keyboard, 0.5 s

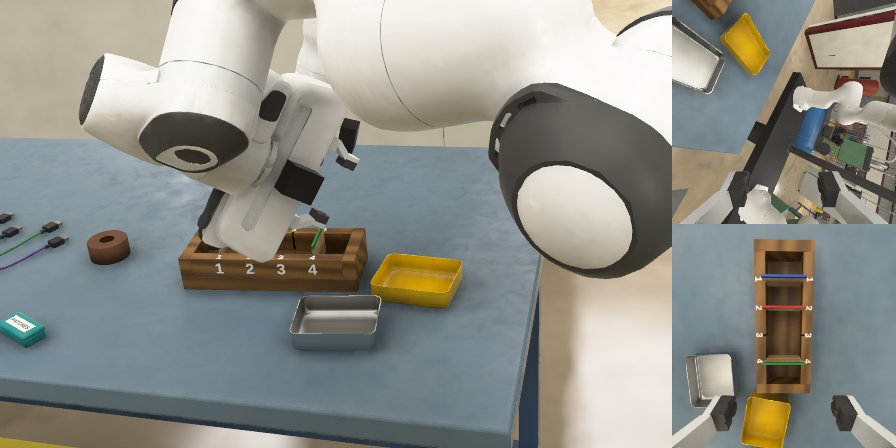R -82 497 1152, -27 96 5, 18 0 98, 80. L -45 410 894, 73 59 35, 53 -81 26, 57. Camera 665, -4 45 89, 100 10 0

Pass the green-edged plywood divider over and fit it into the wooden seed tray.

esc
